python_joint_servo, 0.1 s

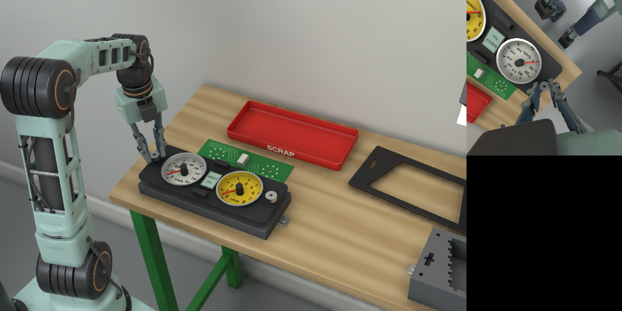R joints -23 8 0 115 0 57 138, 396 149 61, 0 -1 -100, -90 43 0, 22. Torso joints 256. Base. Camera -358 -755 1163, 53 47 -70, 59 -80 -9
arm.servo_j([-0.393, 0.140, -0.004, 2.006, -0.005, 1.001, 2.408])
arm.gripper.move(0.022)
torso.move(0.256)
base.move(0.000, 0.000, 0.000)

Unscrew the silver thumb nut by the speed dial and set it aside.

arm.servo_j([-0.351, 0.142, 0.036, 2.004, -0.006, 1.003, 1.927])
arm.gripper.move(0.012)
